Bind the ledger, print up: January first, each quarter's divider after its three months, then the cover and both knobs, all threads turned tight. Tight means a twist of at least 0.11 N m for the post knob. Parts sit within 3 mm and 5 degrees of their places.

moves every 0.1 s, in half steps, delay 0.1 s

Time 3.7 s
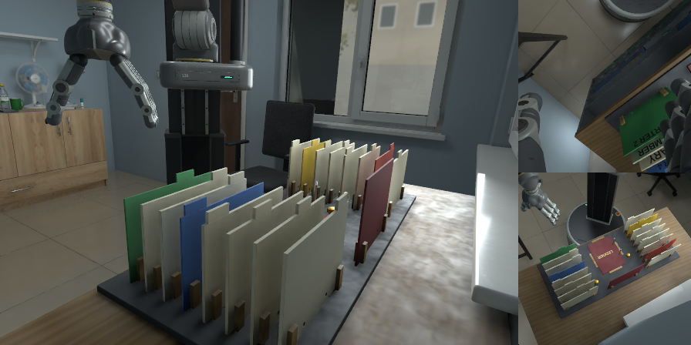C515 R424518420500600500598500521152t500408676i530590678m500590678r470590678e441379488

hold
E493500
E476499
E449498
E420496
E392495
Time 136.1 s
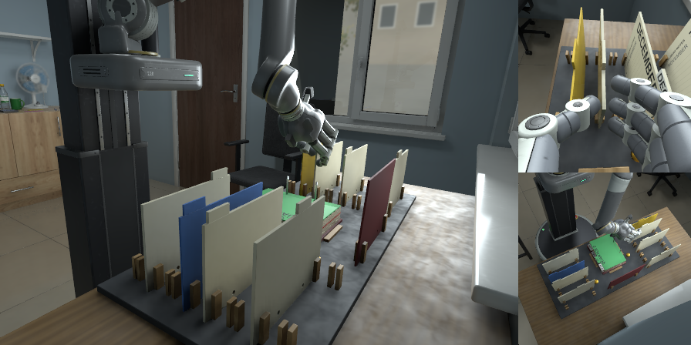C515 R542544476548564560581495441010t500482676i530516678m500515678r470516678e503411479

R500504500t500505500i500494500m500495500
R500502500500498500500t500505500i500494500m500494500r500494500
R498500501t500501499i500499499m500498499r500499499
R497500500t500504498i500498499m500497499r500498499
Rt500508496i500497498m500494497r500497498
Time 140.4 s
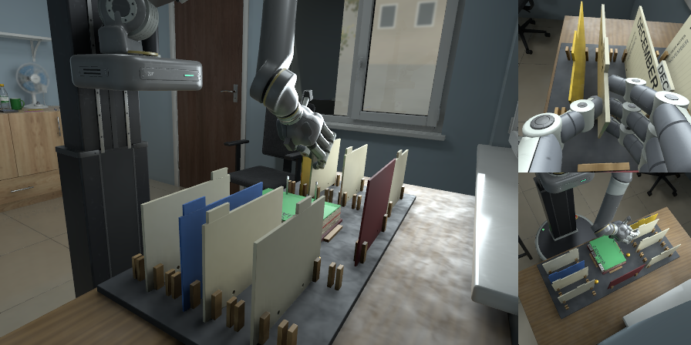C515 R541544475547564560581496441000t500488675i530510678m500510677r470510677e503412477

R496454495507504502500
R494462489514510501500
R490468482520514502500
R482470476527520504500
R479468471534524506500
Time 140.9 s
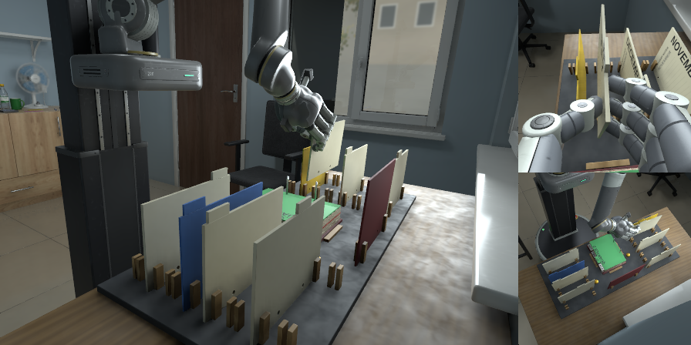C515 R539531471552558562575504434000t500488675i530510678m500510677r470510677e497403472

R473468465539528507500
R469470463542530507500
R467476463544530506500
R464482462541530505500e496524423
R461490462541530505500
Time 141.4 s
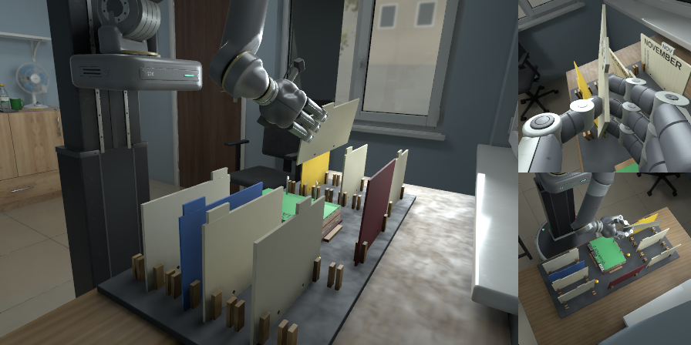C515 R532524463565541564555533423000t500488675i530510678m500510677r470510677e495405456

R459498466542530507500
R456506466542532507500
R453512469542532507500
R451520473542530507500
R451526476542530507500
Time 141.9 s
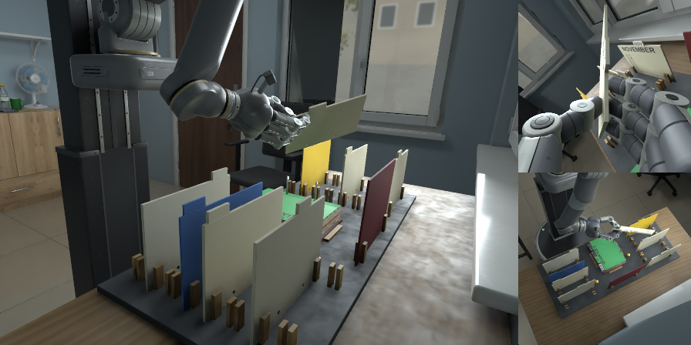C515 R520524452583521552526568431000t500488675i530510678m500510677r470510677e491418428

R451534476542530507500
R450540477541530505500e464586410
R448548478541530505500
R451552481539530507500
R454550486538528508500
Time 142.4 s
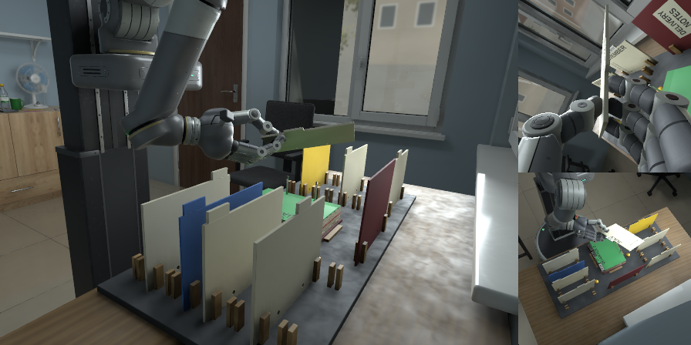C515 R507533446594511534506590456000t500488675i530510678m500510677r470510677e482437408

R460548489534526506500
R470546491528522505500
R476542494522516505500
R485538497514510504500
R492530499507506502500
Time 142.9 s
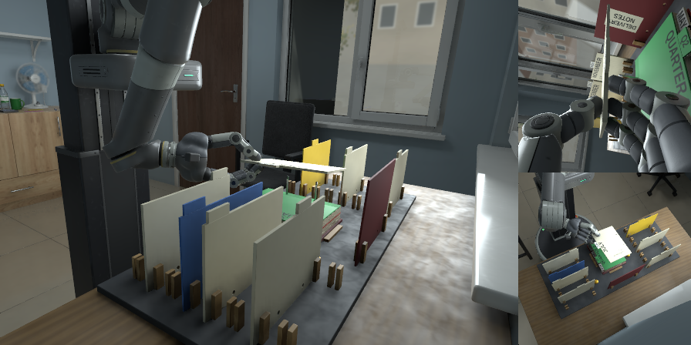C515 R497548442599509513493599486000t500488675i530510678m500510677r470510677e469461394

R497516500503504500500
hold
R500500500
hold
R500502500
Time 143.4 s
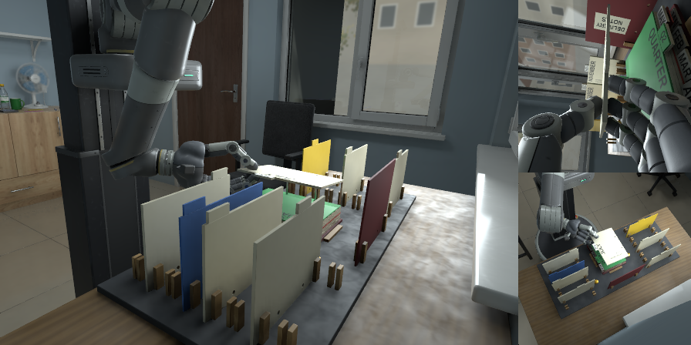C515 R496551442599509511492599488000t500488675i530510678m500510677r470510677e469464394

R500510497497500500500
R501518494e503518503
R502516496497500500500e503516503
R502510499e504512505
R501506502i500485493m500486494r500487495e503508503
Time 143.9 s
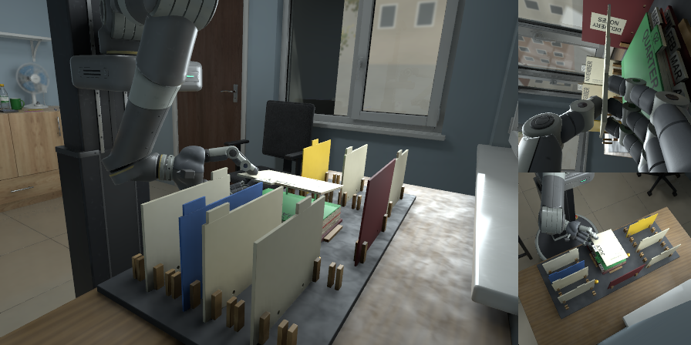C515 R497554441599510511492599487000t500488675i530510678m500510677r470510677e469466394

R501506504
R500506503
R497504503
R497502500
R497504497
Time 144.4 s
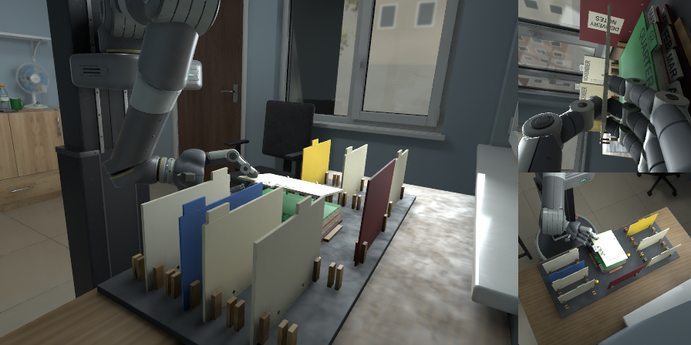C515 R496556442599510511492599486000t500488675i530510677m500510677r470510678e469468395

R499506498496500501500
R500506500491500505500
R501506502488500507500
R503508503488502507500
hold
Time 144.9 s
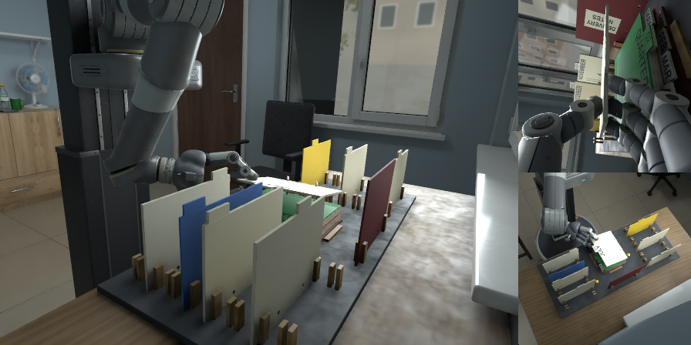C515 R496557442598515510488597480000t500488675i530510677m500510677r470510678e472467397

hold
hold
R500500500500500500500t500513494i500492497m500493497r500493497
R500502500t500501500i500499500m500499500r500499500
Rt500499500i500501500m500501500r500501500
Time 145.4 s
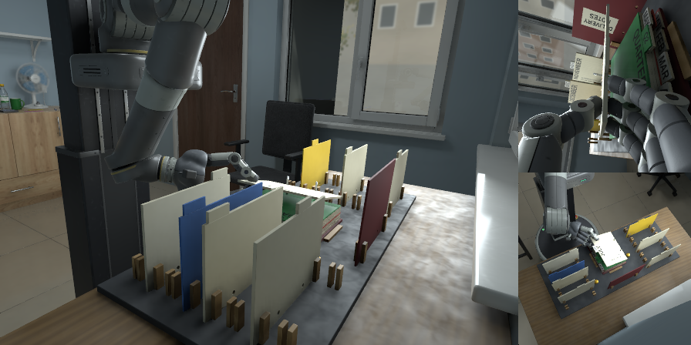C515 R497558442598516510486597478000t500487675i530510678m500510677r470510678e473467397

R497500500t500498500i500503500m500503500r500503500
R496500501t500498499i500503499m500503500r500504500
R494500502t500498499
R488498507
R481500511t500499500
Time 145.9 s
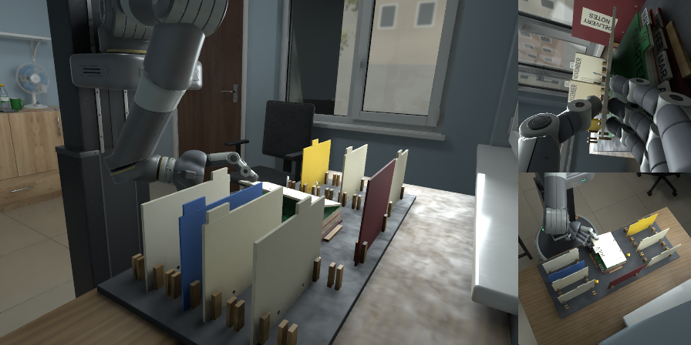C515 R496558442598516509486597478007t500484675i530515677m500514678r470514678e471468396

R470510514m500500499
R463522518
R466526518i500499500
R472526513
R473522502
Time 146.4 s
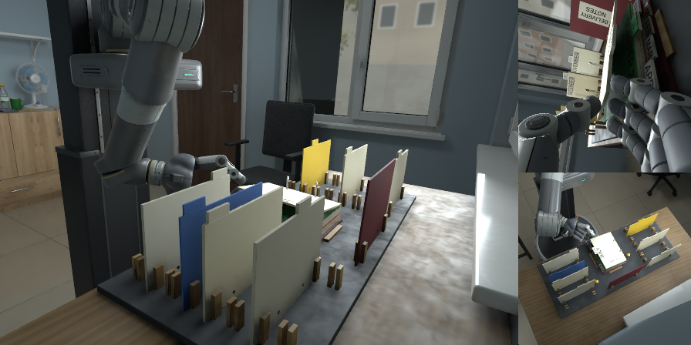C515 R487563446598516509487597478007t500483675i530516678m500514677r470514678e461478392

R474516493e486518496
R483508486i500498500e496504498
R494502484
R503500485i500499500m500501501r500501500
R508500491t500499500i500501500
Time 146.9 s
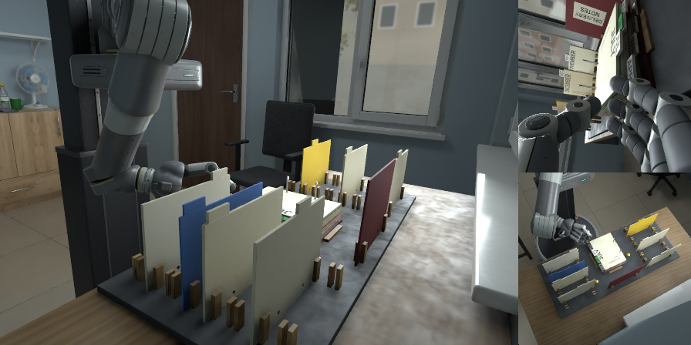C515 R483566444598516509486597478007t500483675i530514678m500514677r470514678e459479391

R508500494i500502500m500501501r500502500
R506500495m500501500
R503500497
hold
R497498500
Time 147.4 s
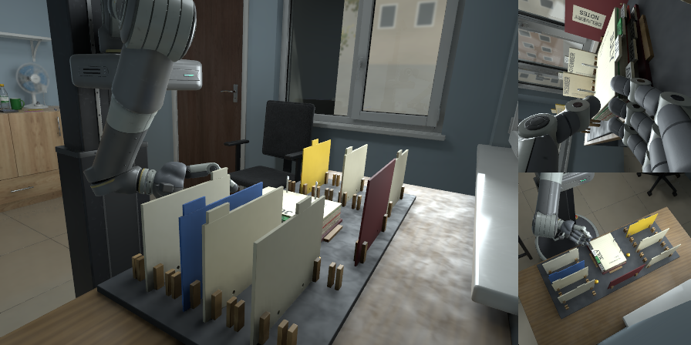C515 R484566442598516509486597478009t500483675i530516678m500515678r470516678e461478391

R491494495
R478480482497498500500
R467464473492494499500
R467446463485488497500
R473434455478482495500
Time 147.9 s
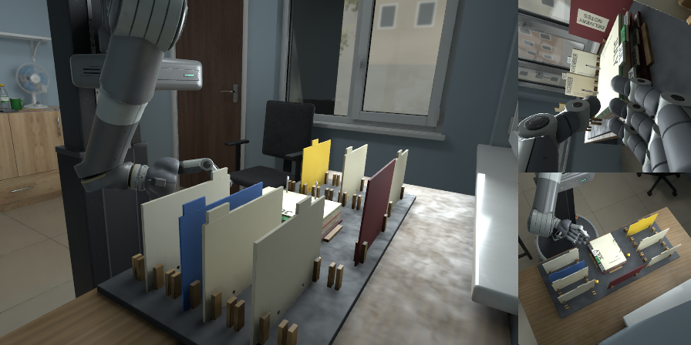C515 R479560438598516512487596474010t500483675i530516678m500516678r470516678e456469388

R480426444469474494500e499390498
R488422435464470494500e510384512
R494422424461468491500e508384519
R498426416461468491500
R503434407461468491500
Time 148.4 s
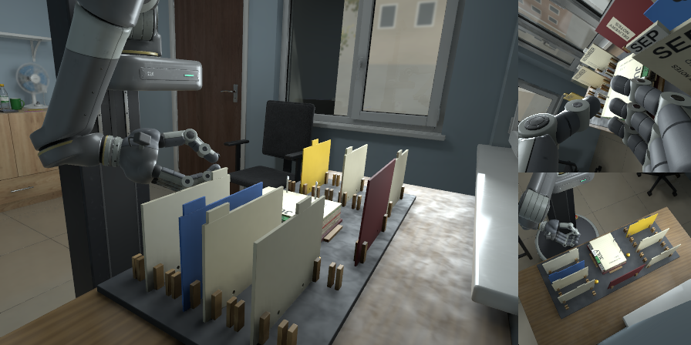C515 R474539421593518531503582443010t500483675i530516678m500516678r470516678e457437391

R508442400461468491500
R511454397461466493500
R513464396461466493500e500464516
R515474396462468492500
R517482395462468492500
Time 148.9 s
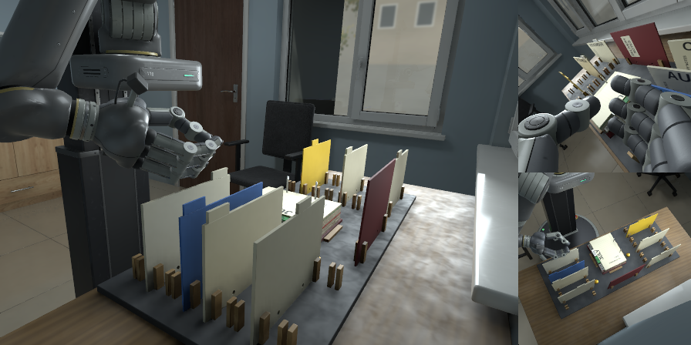C515 R476527396582527550527558424010t500482675i530516678m500516678r470516678e456423396

R513490393461468493500
R510496393462470495500e493518488
R508504397462470495500e494530484
R508514403461468493500
R505526415462470495500
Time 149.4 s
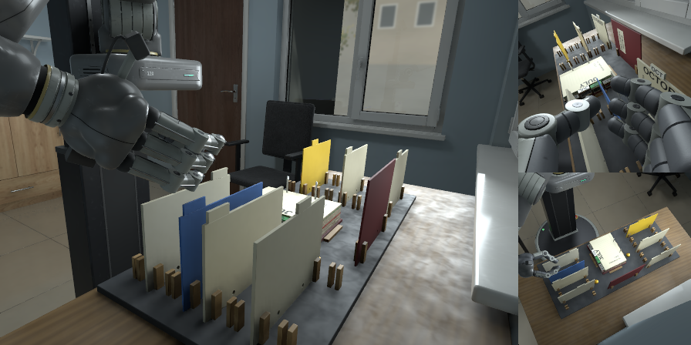C515 R479525367566543561555527421010t500483675i530516678m500516678r470516678e453427393

R504536427465472495500
R505542444468474496500
R507546458472476497500
R508544475479482497500
R510538490485488497500
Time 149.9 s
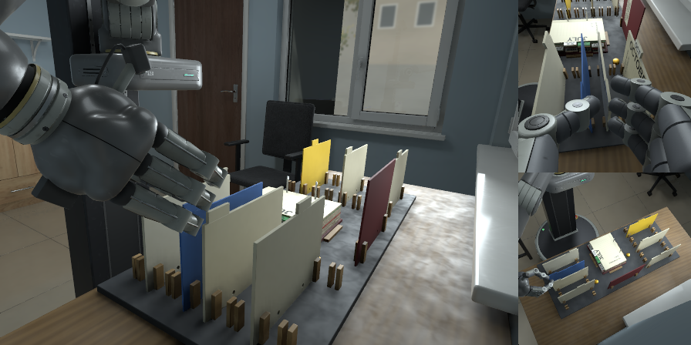C515 R480534348551560562577502436010t500483675i530516678m500516678r470516678e451440388

R511532504490494498500
R514526514494498499500e524506506
R514524520
R514520517
R508510509
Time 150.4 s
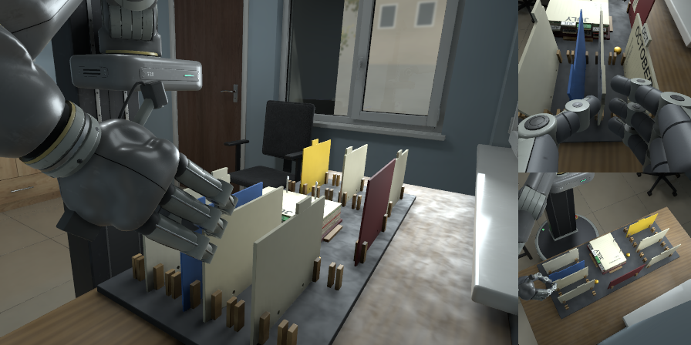C515 R484543349548564560581495441010t500483675i530516678m500516678r470516678e455443389

hold
hold
R498500501500498500500t500503500i500496500m500497500r500496500
R497502503t500504500m500496500
R497502503i500496500r500496500
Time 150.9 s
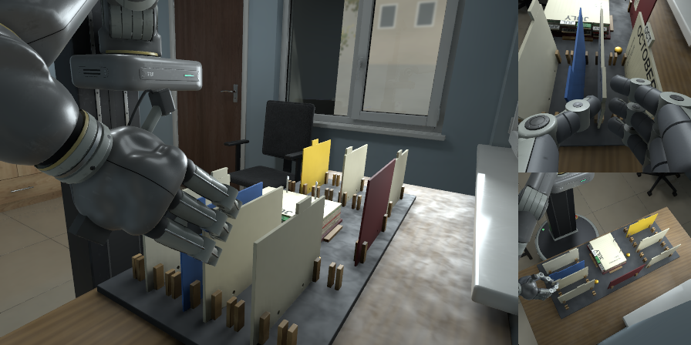C515 R484544350547564560581495442008t500483675i530514678m500515678r470515678e455443389

Rt500504500i500495500m500496500r500495500
R498500501t500504500m500496500
R497500500t500499500i500500501m500499500r500495500
R493500495t500502499i500499499r500500499
R491500489t500506497i500497498m500497499r500499499
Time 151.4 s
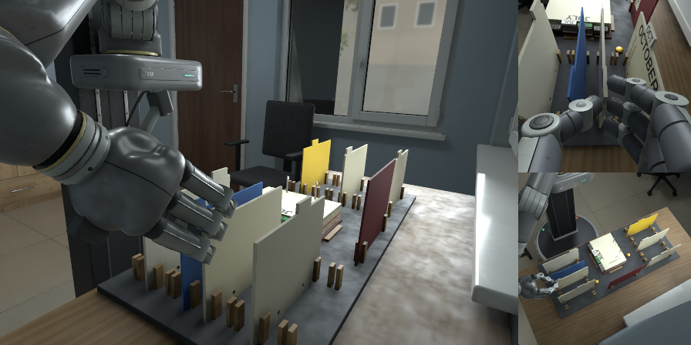C515 R483544350547564560581495442003t500485676i530511679m500512678r470508678e455443389

R488498482t500511495i500494497m500495498r500497498
R488498479t500511495m500494497
R490498482t500510496i500494498
R493500488
R498500494m500494498
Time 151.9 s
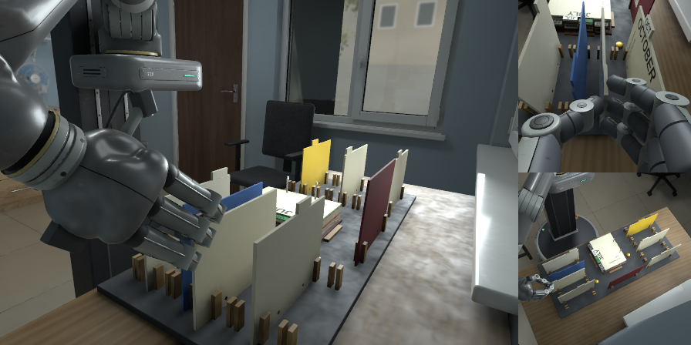C515 R480544345547564560581496442000t500488675i530511678m500512678r470506676e451447387

hold
R500498500
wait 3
R502500499t500504498i500497499m500497499
R503498497t500499500i500499500m500499500
Rt500498500i500501500m500502500r500502500
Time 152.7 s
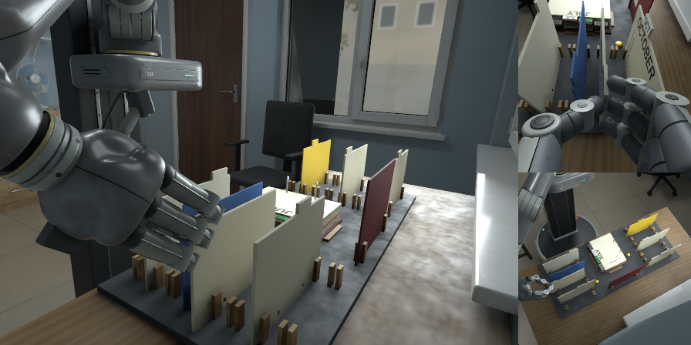C515 R480544345547564560581496441001t500488675i530511678m500512678r470506676e451447387

R503498500t500498500i500503500m500503500r500503500
R505500506t500498500i500504500m500504500r500504500
R509504511t500498500
R510512515r500504501
R509518514t500498500r500505501
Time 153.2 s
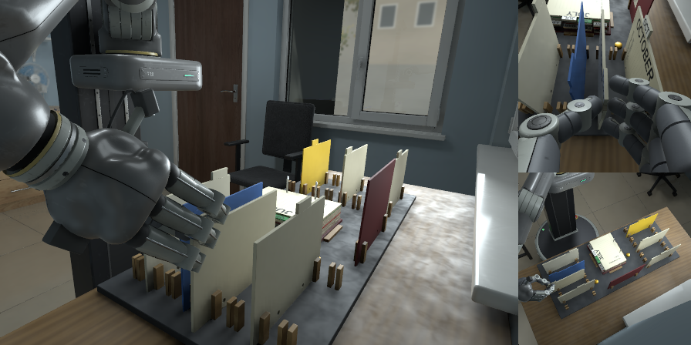C515 R482545346547564560581495442008t500484675i530515678m500516678r470509676e452447387

R507522512
R507520512r500503501
R505512509r500502501
Rr500502501
R500500500
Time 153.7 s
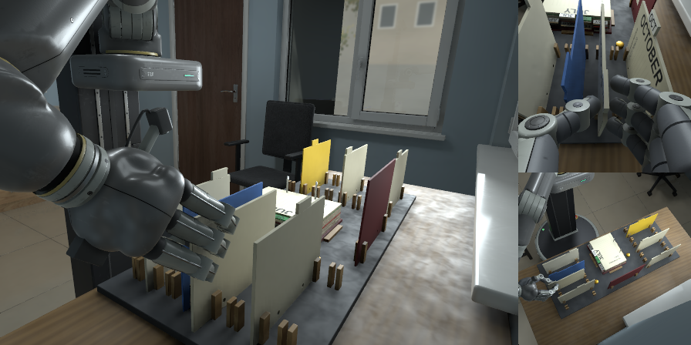C515 R484549349547564561581495442010t500483675i530515678m500516678r470514677e454448388

hold
Rt500503501i500495500m500495500r500497501
Rt500504501i500494500r500496501
R501502502i500494500m500494500r500495500
Rt500505500i500494500m500494500r500494500
R501502502t500505498i500496499m500497499r500497499
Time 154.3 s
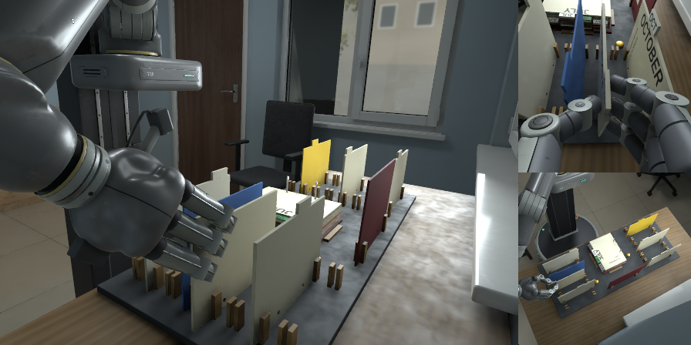C515 R484549349547564560581495442003t500485676i530511679m500512678r470512679e454448388

Rt500516492i500492495m500493496r500492496
Rt500525486i500487493m500488494r500488494
R499500498t500527484i500485492m500487493r500486493
R497496497t500527485m500486494
R499488498t500526486
